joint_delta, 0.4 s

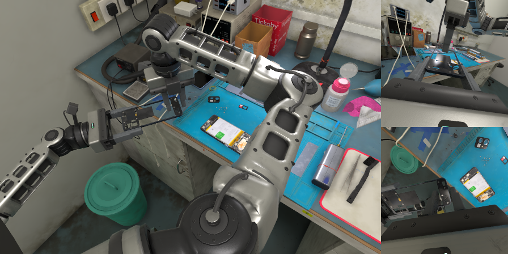R joints 76 61 -62 104 87 -107 -129, 429 -310 881, 0 0 -100, -18 -98 0, 30. L joints 54 5 -66 66 138 -47 92, 449 -195 863, -17 -98 0, -98 17 0, 73. Torso joints 284. Camera -8 -188 1353, 58 -20 -79, -44 -89 -9

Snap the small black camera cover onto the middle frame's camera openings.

R543506477478518491498500 L499500500499500500499490
